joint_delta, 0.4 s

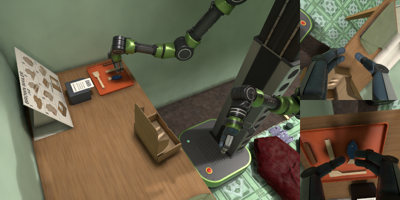R joints 24 23 78 -34 -84 -116, 563 -495 64, 0 3 -100, -1 100 3, 19, tips 0 -19 130, 12 17 131, -12 17 130. L joints -20 -26 141 -54 -76 -126, 386 256 177, 32 27 -91, 69 58 42, 23, tips 0 21 146, 12 -20 147, -12 -20 147. Torso joints 652. Base. Camera 915 513 1019, -34 -56 -76, -88 46 5

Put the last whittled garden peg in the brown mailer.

R547567392489547514510t500495500i500505500m500505500 L501499500500501500501t500500500i500499500m500499500 B500500500
